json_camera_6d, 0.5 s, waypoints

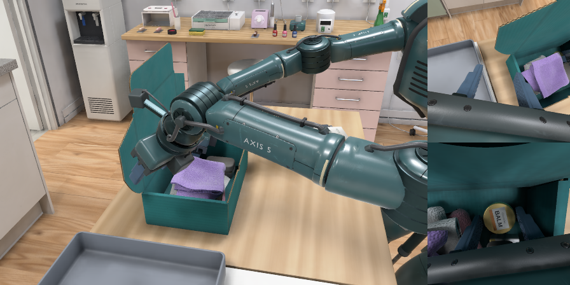R -57 59 1072, -23 84 49, 5 -49 87, 58. L -117 49 704, -45 47 76, 68 -38 63, 54. Base. Camera 1411, -3 -87 -50
{"right": {"position": [-0.057, 0.059, 1.072], "rotation": [-0.971, -0.226, -0.071, 0.051, -0.494, 0.868], "gripper": 0.058}, "left": {"position": [-0.117, 0.049, 0.704], "rotation": [-0.584, -0.798, 0.145, 0.675, -0.380, 0.632], "gripper": 0.054}, "base": [0.000, 0.000, 0.000]}

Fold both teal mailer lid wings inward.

{"right": {"position": [-0.055, 0.031, 1.055], "rotation": [-0.971, -0.226, -0.071, 0.052, -0.494, 0.868], "gripper": 0.058}, "left": {"position": [-0.117, 0.049, 0.704], "rotation": [-0.584, -0.798, 0.144, 0.675, -0.380, 0.632], "gripper": 0.054}, "base": [0.000, 0.000, 0.000]}
